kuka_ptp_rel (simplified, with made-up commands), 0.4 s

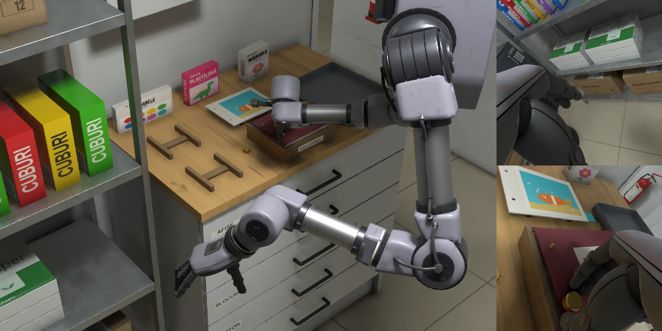R joints -8 0 91 -37 -82 90, 354 -373 74, 0 1 -100, 8 -100 -1, 29, tips 15 25 124, 22 69 126, 5 68 125, -11 40 66, -27 38 59. L joints -20 23 123 14 -65 14, 381 348 179, 0 0 -100, -100 0 0, 96, tips 15 12 123, 26 -105 124, 5 -106 125, -16 -106 122, -40 -102 103. Torso joints 781. Base. Camera 112 1356 1239, 15 -79 -59, -98 -19 0

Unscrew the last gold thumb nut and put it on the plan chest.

R: PTP_REL {A1 13.51, A2 1.89, A3 -13.29, A4 12.21, A5 -25.08, A6 38.08}
R: GRIP(26.5)
R: SET_thumb({thumb_x 0.1, thumb_y 0.9, thumb_z 0.0})
R: SET_index({index_x -0.2, index_y -2.9, index_z 0.0})
R: SET_middle({middle_x 0.0, middle_y -2.0, middle_z 0.1})
L: PTP_REL {A1 -0.10, A2 0.08, A3 0.04, A4 0.01, A5 0.04, A6 0.06}
